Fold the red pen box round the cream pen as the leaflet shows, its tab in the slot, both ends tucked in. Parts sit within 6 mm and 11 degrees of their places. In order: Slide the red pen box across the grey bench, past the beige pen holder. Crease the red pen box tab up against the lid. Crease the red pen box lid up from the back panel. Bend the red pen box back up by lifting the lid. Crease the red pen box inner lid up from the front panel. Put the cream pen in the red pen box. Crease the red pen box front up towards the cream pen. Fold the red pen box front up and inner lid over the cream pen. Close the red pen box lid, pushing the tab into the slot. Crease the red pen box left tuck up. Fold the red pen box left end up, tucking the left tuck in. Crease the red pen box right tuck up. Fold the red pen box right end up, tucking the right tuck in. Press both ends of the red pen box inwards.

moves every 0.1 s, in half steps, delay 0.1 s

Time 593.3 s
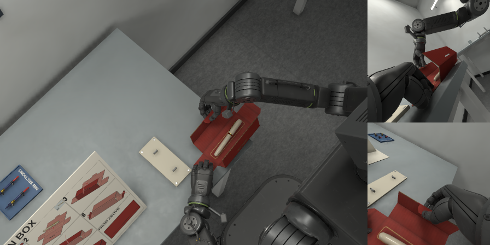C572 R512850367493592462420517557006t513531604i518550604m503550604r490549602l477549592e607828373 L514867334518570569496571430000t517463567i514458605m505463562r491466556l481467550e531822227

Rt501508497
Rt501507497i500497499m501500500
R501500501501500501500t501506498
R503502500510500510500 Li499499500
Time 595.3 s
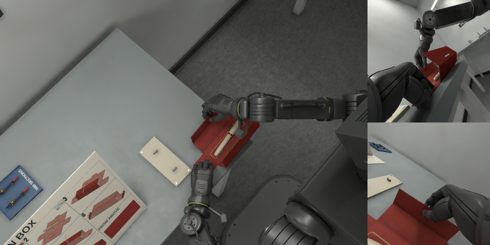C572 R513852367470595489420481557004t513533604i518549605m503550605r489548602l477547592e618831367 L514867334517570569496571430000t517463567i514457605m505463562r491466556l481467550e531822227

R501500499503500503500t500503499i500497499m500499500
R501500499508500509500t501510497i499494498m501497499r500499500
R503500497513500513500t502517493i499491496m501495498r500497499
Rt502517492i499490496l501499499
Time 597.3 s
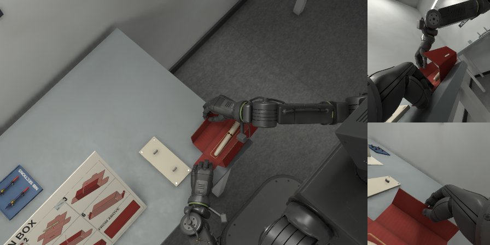C572 R513852367464593495422473556000t514536603i519548605m504547604r490546602l477547592e621832365 L514867334517570569496571430000t517463567i514457605m505463562r491466556l481467550e531822227

R517490492504502501500
R523486486506502503500e520500494
R524486485504502504500
R517490489503500503500
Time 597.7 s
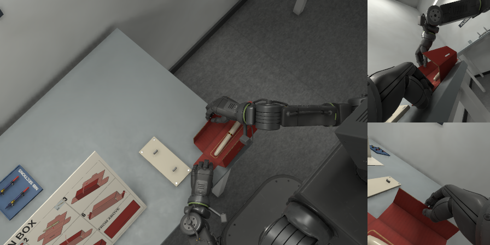C572 R515850365463593498422471556000t514536603i519547605m504547604r490546602l477546591e623832364 L514867334517570569496571430000t517463567i514457605m505463562r491466556l481467550e531822227

R510494493
hold
hold
hold
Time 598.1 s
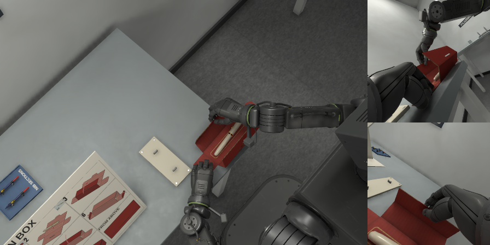C572 R517849364463593498422470555000t513536603i518547605m504546604r490546602l477546591e625832364 L514867334517570569496571430000t517463567i514457605m505463562r491466556l481467550e531822227

hold
hold
R501498499t501515493m500496499l500501500
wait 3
Rt501512495i499492497m500497498 Li499501499
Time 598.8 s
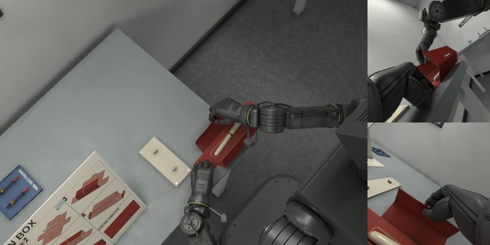C572 R517849364462593498422470555000t513536603i518547605m503546604r490546602l477547591e625832364 L514867334517570569496571430000t517463567i514457605m505463562r491466556l481467550e531822227

Rt500504498i499497499m500499499
Rt500499500i500501500m500501500r500501500
Rt500499500m500501500r500502500l500502500
Rt500499500i501502500m500502500r500503500l500503500
Rt500498500i500502500m500503500r500503500l500503500
Rt500494500i500506500m500506500r500507500l500507500
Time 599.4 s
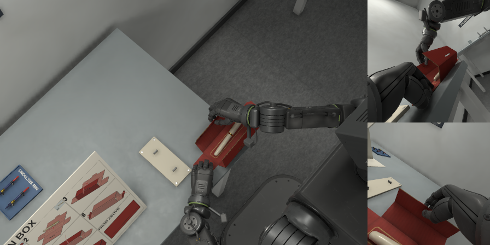C572 R517849364462593498422470555004t513533604i519550605m503548604r490548602l477549591e625832364 L514867334517570569496571430000t517463567i514457605m505463562r491466556l481467550e531822227

Rt500491501i500507500m500506501r500507500l500507500
Rt499490501i499506500l500506500
Rt499494501i499502500
Rt500498500i499499500
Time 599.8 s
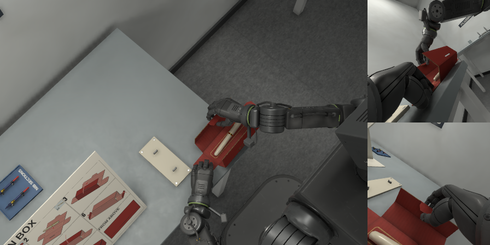C572 R517849364462593498422470555019t513524604i518557605m503554605r490555602l477556591e625832364 L514867334517570569496571430000t517463567i514457605m505463562r491466556l481467550e531822227

hold
R501498501t500501500
R501492501
R501486501
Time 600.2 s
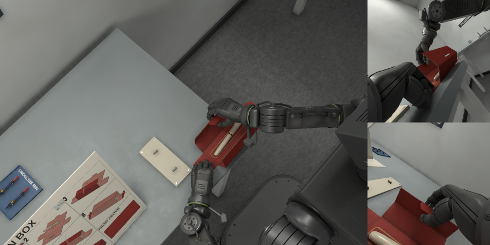C572 R517849364462593498422470555019t513523604i518556605m503555605r490555602l477557591e625832364 L514867334517570569496571430000t517463567i514457605m505463562r491466556l481467550e531822227

R500480500
R500474500
R500466500
R501462501
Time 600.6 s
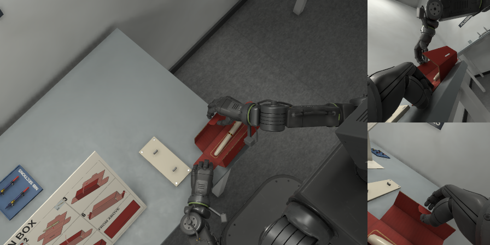C572 R517846364462593498422469555019t513524604i518555605m503555605r490555602l477557591e624832364 L514867334517570569496571430000t517463567i514457605m505463562r491466556l481467550e531822227

R501470501 Li500501499
hold
hold
hold
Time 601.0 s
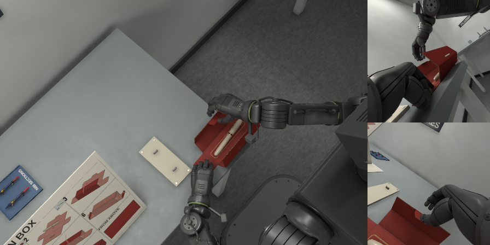C572 R517841364462593498422470555019t513524604i518555605m503555605r490555602l477557591e623832365 L514867334517570569496571430000t517463567i514457605m505463562r491466556l481467550e531822227

hold
R516494479510502510500i500499500
R530488456520504520500
R548484427528506528500e571508427
R560484410528508531500e582504410
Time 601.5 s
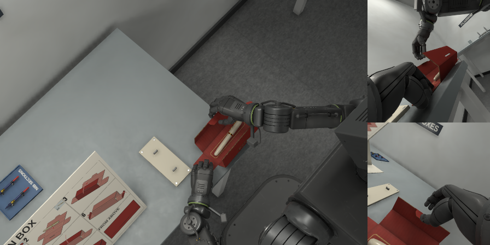C572 R519840362459591503424464554019t513524604i518555605m503555605r490555602l477557591e626832362 L514867334518570569496571430000t517463567i514457605m505463562r491466556l481467550e531822227

R564490397530508533500e589496403
R565500393528508531500e587486403
R564518391530508533500e578478417
R558538397528506531500e558480439
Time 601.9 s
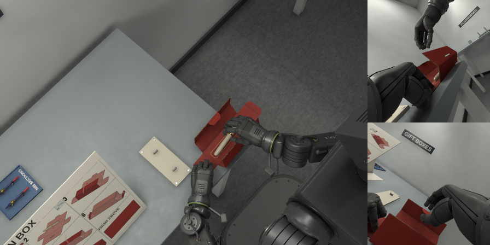C572 R528838347444580520435443550018t513524604i518554605m503555605r490555602l477557591e639832347 L514867334517570569496571430000t517463567i514457605m505463562r491466556l481467550e531822227

R543558418530506533500e528490472
R524572445531504531500
R506572477531504531500
R496562499527504530500 Li500502499
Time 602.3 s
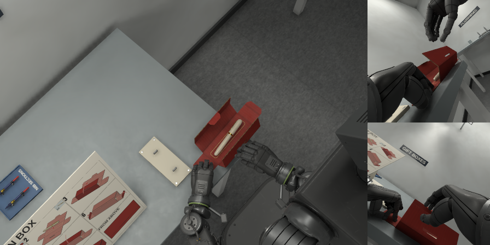C572 R536846333432564535449424541018t513524604i518554605m503555605r490555602l477557591e646830340 L514867334517570569496571430000t517463567i514457605m505463562r491466556l481467550e531822227

R493538507518504521500
hold
R499506504
hold
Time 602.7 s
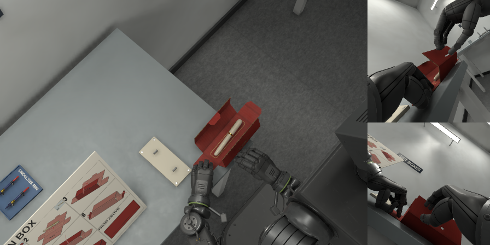C572 R535853333425550544461413532018t513524604i518554605m503555605r490555602l477557591e640832342 L514867334517570569496571430000t517463567i514457605m505463562r491466556l481467550e531822227

R501500501500500500500
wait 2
R493504507
R486506514500498500500
R482508518
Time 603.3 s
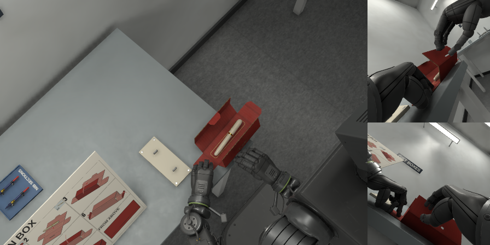C572 R535854333425549544462413532018t513524604i518554605m503555605r490555602l477557591e640832343 L514867334517570569496571430000t517463567i514457605m505463562r491466556l481467550e531822227

R482506518
R482504518497500497500
R482500515493500493500
R480498517486500486500
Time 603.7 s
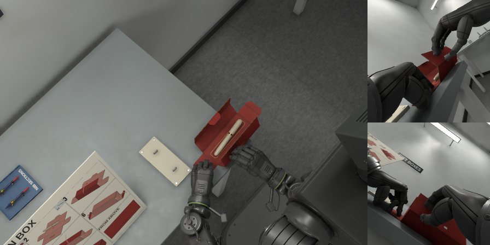C572 R531855336425550544461413531018t513524604i518554605m503555605r490555602l477557591e638833344 L514867334517570569496571430000t517463567i514457605m505463562r491466556l481467550e531822227

R479496518482500479500
R480498517480500477500
R483500517483500480500
R484502516487500484500
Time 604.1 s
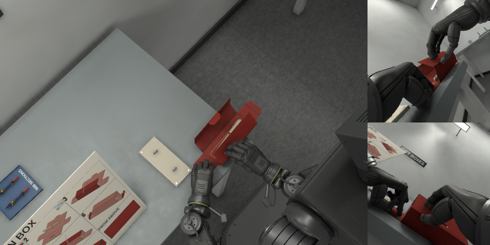C572 R528855339431561539453421539019t513524604i517554605m503555605r490555602l477557591e638833342 L514867334517570569496571430000t517463567i514457605m505463562r491466556l481467550e531822227

R487504513490500487500
R491508508497500497500
R497512503504500507500m501499500
R500514500513500516500
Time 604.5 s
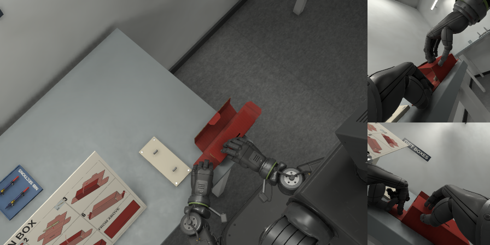C572 R526856340435568535447427543019t513524604i517554605m503555605r490555602l477557591e637833341 L514867334517570569496571430000t517463567i514457605m505463562r491466556l481467550e531822227

R503514500515500518500
R504512499517498520500t500501500
R504510499518500521500m499497499
R504514499520500526500
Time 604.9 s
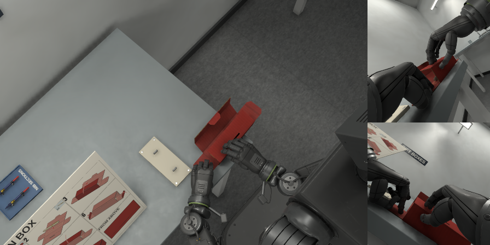C572 R526857340430559540454419538019t513524604i518554605m504556606r490555602l477557591e635833343 L514867334517570569496571430000t517463567i514457605m505463562r491466556l481467550e531822227

R503514497521500527500m499496499
R501512499515500521500
Rt500499500m500495498
hold
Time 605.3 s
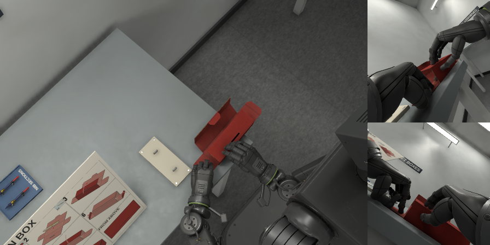C572 R527859340423543546466410528018t513525604i518555605m503557606r490555602l477557591e631834346 L514867334517570569496571430000t517463567i514457605m505463562r491466556l481467550e531822227

hold
Rm501495498
Rm501494498
L500500503
L500492503
Rm500494498 L497484500
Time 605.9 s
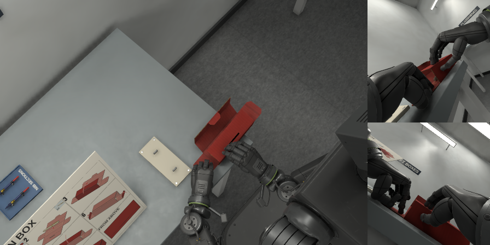C572 R527859340422541547468409527018t513524604i518555605m504556605r490555602l477557591e630834346 L514867334517570569496571430000t517463567i514457605m505463562r491466556l481467550e531822227

Rt500499501 L492480491e494490489
L480476491494502503500e477482486
Rm500493498 L467470498487504507500
Rt500499500 L449462517480506508500i500499501
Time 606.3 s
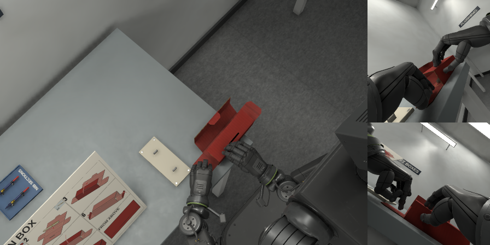C572 R526859340422541547468409527018t513524605i518555605m503556605r490555602l477557591e630834346 L512864333517571569496570429000t517463567i515461604m505463562r491466556l481467550e530820225

L435456537477508511500
Rt500499500 L425454555475508511500
L425456569475508511500
L442458578473506513500e380444572
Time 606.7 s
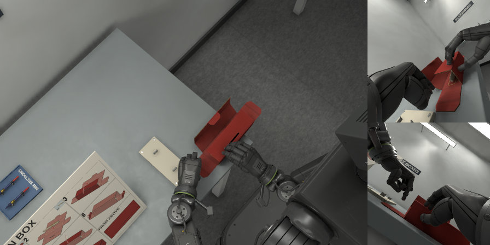C572 R526859340422541547468409527018t512524605i518554605m503555605r490555602l477557591e630834346 L503858337516579559489561421000t517463567i515460604m505463562r491466556l481467550e512813228

L473458583473506513500e397446580
L505464574476506513500e416450575
Rt500499500 L530474552476508513500e442462561
L534486528480506511500e467478538
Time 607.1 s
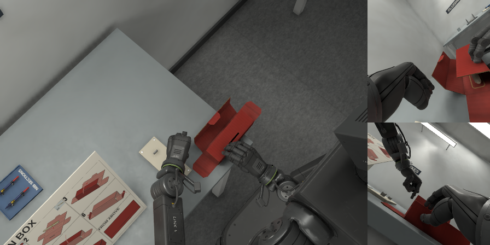C572 R526859340422541547468409527018t512524605i518554605m503555606r490555602l477557591e630834346 L496852350512588545481547414000t517463567i515460604m505463562r491466556l481467550e493804240

Rm500493497 L525492511
R503502500
hold
hold
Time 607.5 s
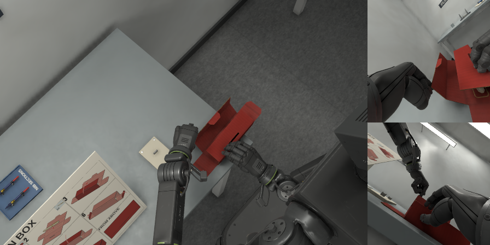C572 R526859340422541547468409527019t512523605i518554605m503555605r490555602l477557591e630834346 L500850353509592537477538410000t517463567i515460604m505463562r491466556l481467550e489801245

hold
L514496492501502499500
Rt501500500 L526494480504502496500
L533494473506502497500
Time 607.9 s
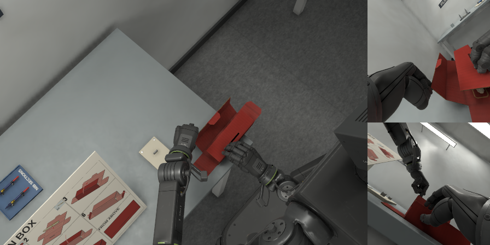C572 R526859340422541546468409527019t512523605i518554605m503555605r490555602l477557591e630834346 L501850353509592537477538411000t517463567i515460604m505463562r491466556l481467550e489801245

L533496473507500499500
Rt500501500 L534498475507500499500
L531500475508500497500
L531504475508500497500
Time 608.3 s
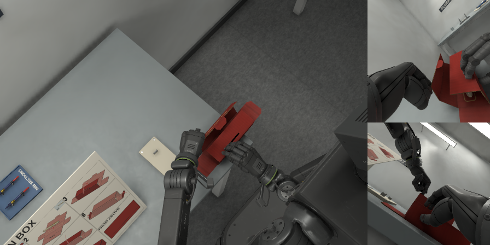C572 R526859340422541547468409527019t513523605i518554605m503555605r490555602l477557591e630834346 L506849349510591541477542412000t517463567i515460605m505463562r491466556l481467550e491801240

L528506477508500497500
L526508480
L521508485504500499500
Rm501494498 L516506490i499501500
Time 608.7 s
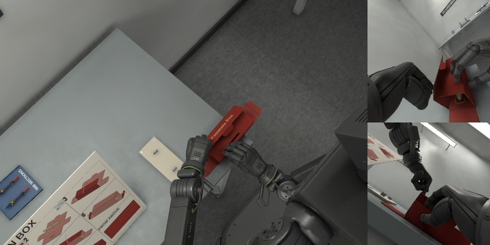C572 R526859340422541546468409527018t513524605i518554605m503555605r490555602l477557591e630834346 L510850345512589545478546414000t517463567i515459605m505463562r491466556l481467550e493801235

L510504496503500500500
Li500502499
Rt500501499
Li499500500
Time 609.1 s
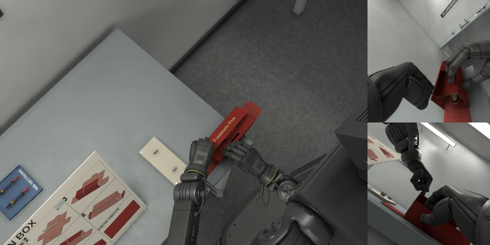C572 R526859340422541547468409527018t513524605i518554605m504555605r490555602l477557591e631834346 L512851344512588546478548415000t517463567i515461604m505463562r491466556l481467550e493801234

hold
Rm499494499 L501500499
Rm499496499r500499500l500499501 L504502496i499499500
Rt500505499i500497499m500498499r500494500l500494501 L509504494501500499500
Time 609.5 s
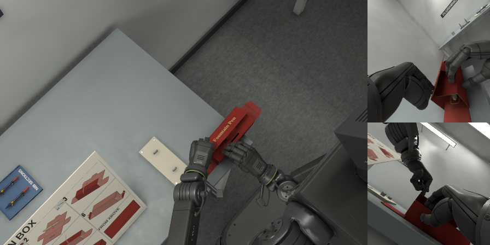C572 R526859340422541547468409527018t513524604i518554605m504554605r490555602l477557591e630834346 L512851344512588546478548415000t517463567i515460604m505463562r491466556l481467550e493801234

Rt500506499i500496499m500498499 L513504493
Rm500498499 L511504494503500500500i499498500
Rr500499499 L507502496i499499500
Rr500498499
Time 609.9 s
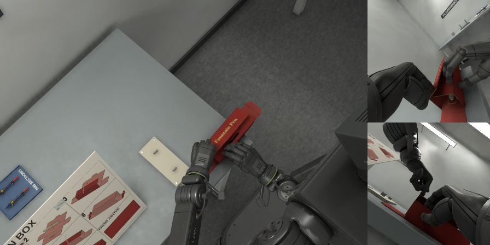C572 R526859340422541547468409527015t513526604i518553605m503555605r490553603l477551592e630834346 L513852342512587547478549416000t517463567i515461604m505463562r491466556l481467550e494801233

Rt500505499
Rr500499500
Rt500503500
Rt500501500i500499500m500498500 L503500500
Rt500499500 L504500499
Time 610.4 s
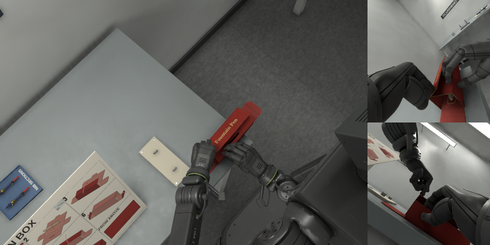C572 R526859340422541546468409527015t513527604i518553605m503555605r490554602l477551592e631834346 L514852342512587548478549416000t517463567i515461604m505463562r491466556l481467550e494800233

Rm500498500 L506502497i499498501
Rt500498500i500499500 L506502497
L506504497i499498501
Ri499500500m500499499 Li499498501
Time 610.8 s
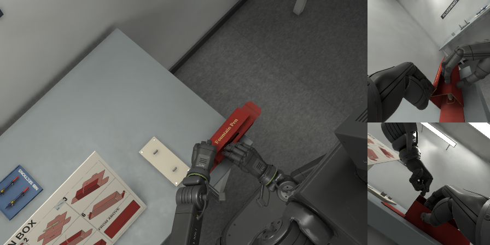C572 R526859340422541547468409527016t513526604i518553605m503555606r490554602l477551592e631834346 L514852342512587548478549416000t517463567i514460605m505463562r491466556l481467550e494800233

Ri500500499
Ri501500500 L504500501
Ri500499500
Rt500505499i500497499m500497499
Rt500506498i500496499 Li499500500
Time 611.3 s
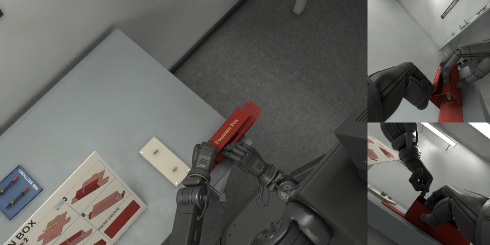C572 R526859340422541547468409527017t513525604i518554605m503555605r490554602l477551592e630834346 L514852342512587548478549416000t517463567i514459605m505463562r491466556l481467550e494801233

Rt500506499
L504500499
L504502499
Rt500503500i499498500 L504504499i500501500
Rt500501500m500498500 L506504500
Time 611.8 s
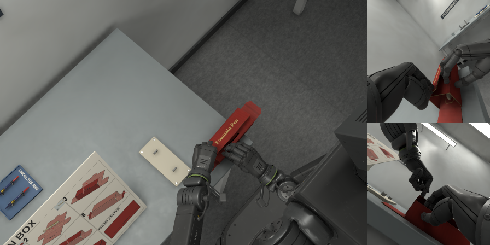C572 R526859340422541546468409527014t513527604i518553605m503555605r490554602l477551592e631834346 L514852341512587548478549416000t517463567i514458605m505463562r491466556l481467550e494801233

Rt500500499i500499500
Rt500499500
Rm500499500 Li500502499
Rt500498501i500500499 L503502500
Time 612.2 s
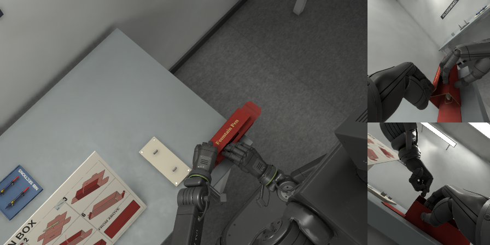C572 R526859340422541547468409527015t513527604i518553605m503554605r490554602l477551592e631834346 L515852341512587548478549416000t517463567i514459605m505463562r491466556l481467550e495801232

hold
hold
Ri500500501 L501500501i500504499
L501498501
Rt500499500 Li501505498
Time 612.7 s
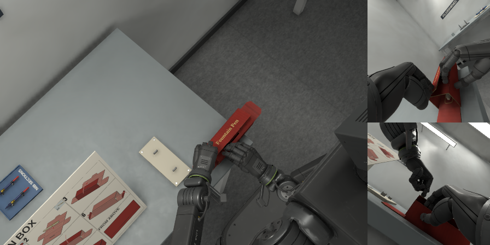C572 R526859340422541547468409527017t513525604i518554605m503555606r490554602l477551592e630834346 L515852341512587548478549416000t517463567i514458605m505463562r491466556l481467550e495801232

Li500502499
hold
Li500503499
Li500502499
Li500503499
Li500503499
L503498500i500502499
L503496500i500503499
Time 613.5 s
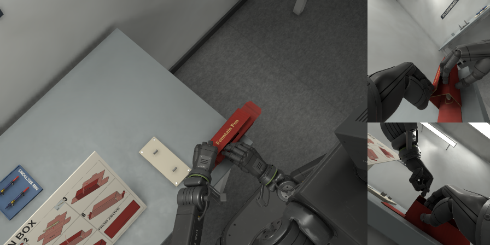C572 R526859340422541547468409527018t513524604i518554606m503555606r490554602l477551592e630834346 L515852341512587548478549416000t517463567i514460605m505463562r491466556l481467550e495801232

hold
Li500501500
Li500501499
hold
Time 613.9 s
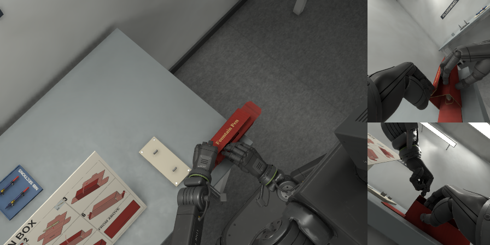C572 R526859340422541547468409527018t513524604i518554606m503555606r490554602l477551592e630834346 L515852341512587548478549416000t517463567i515460604m505463562r491466556l481467550e495801232

hold
Li500501500
Li500502500
hold
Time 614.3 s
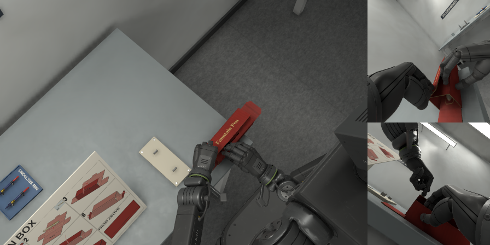C572 R526859340422541547468409527018t513524604i518554606m503555606r490554602l477551592e630834346 L515852341512587548478549416000t517463567i514460604m505463562r491466556l481467550e495801232

hold
L503502500i500501499
L504504499
L504506499
